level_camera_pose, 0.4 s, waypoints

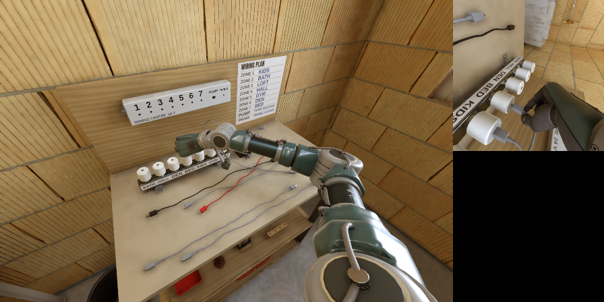R -170 445 535, -39 52 76, -87 7 -49, 0, tips 15 36 125, 16 57 127, 6 43 74, -10 40 66, -21 39 60. Base. Head -33 41. Camera 599, 0 65 76, 100 0 0
R457611384461552576413507451000t500500500i500500500m500500500r500500500l500500500 B500500500 E500500

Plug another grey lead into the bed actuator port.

R458614384t502515495i503481494m500500497r500500497l500500497 E501500
